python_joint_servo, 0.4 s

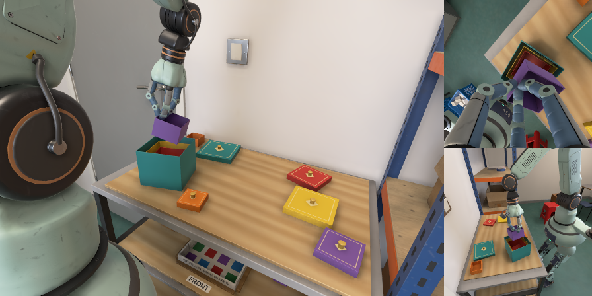R joints -1 8 117 19 52 71, 383 72 217, -5 26 -96, 13 -96 -26, 0, tips 0 -9 146, 6 4 146, -6 4 146. Torso joints 285. Base. Camera -174 -293 417, 86 28 -43, 32 -95 3
arm.servo_j([-0.015, 0.142, 2.035, 0.334, 0.913, 1.238])
arm.gripper.move(0.000)
arm.move_thumb(0.000, -0.009, 0.146)
arm.move_index(0.006, 0.004, 0.146)
arm.move_middle(-0.006, 0.004, 0.146)
torso.move(0.285)
base.move(0.000, 0.000, 0.000)

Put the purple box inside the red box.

arm.servo_j([-0.028, 0.144, 2.035, 0.354, 0.920, 1.229])
arm.move_thumb(0.000, 0.000, 0.141)
arm.move_index(-0.005, -0.003, 0.138)
arm.move_middle(0.006, -0.003, 0.138)
